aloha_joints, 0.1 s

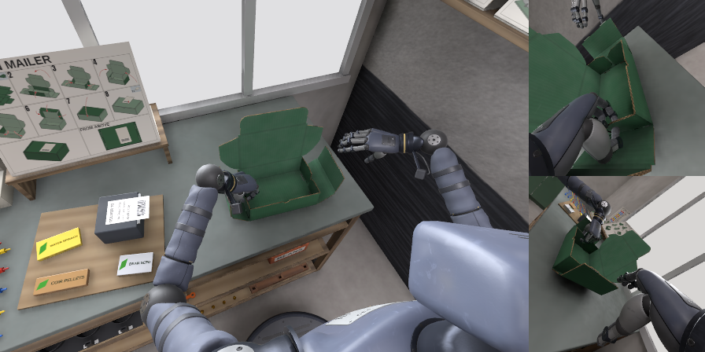R joints 24 42 -5 90 95 -69 -72, 575 -279 133, 41 31 -85, 25 86 44, 96, tips 15 -12 123, 21 106 124, 4 106 126, -12 105 121, -28 103 103. L joints 35 24 -33 91 60 -78 -38, 544 99 30, 3 1 -100, -34 94 0, 0, tips 15 -37 105, 20 -51 108, 6 -45 63, -10 -43 56, -22 -42 50. Torso joints 641. Base. Camera 93 216 810, 55 -21 -81, -27 -96 7
[0.613, 0.421, -0.577, 1.590, 1.052, -1.357, -0.655, 0.00, 0.015, -0.037, 0.105, 0.020, -0.051, 0.108, 0.006, -0.045, 0.063, -0.010, -0.043, 0.056, -0.022, -0.042, 0.050, 0.412, 0.733, -0.091, 1.577, 1.661, -1.201, -1.250, 1.00, 0.015, -0.012, 0.123, 0.021, 0.106, 0.124, 0.004, 0.106, 0.126, -0.012, 0.105, 0.121, -0.028, 0.103, 0.103, 0.641, 0.000, 0.000, 0.000]

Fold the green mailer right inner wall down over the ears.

[0.609, 0.417, -0.581, 1.570, 1.047, -1.350, -0.660, 0.01, 0.024, -0.059, 0.091, 0.024, -0.032, 0.093, 0.007, -0.045, 0.063, -0.010, -0.043, 0.056, -0.022, -0.042, 0.050, 0.409, 0.713, -0.104, 1.555, 1.650, -1.189, -1.272, 1.00, 0.015, -0.007, 0.124, 0.021, 0.103, 0.125, 0.004, 0.103, 0.126, -0.012, 0.103, 0.122, -0.028, 0.102, 0.103, 0.641, 0.000, 0.000, 0.000]
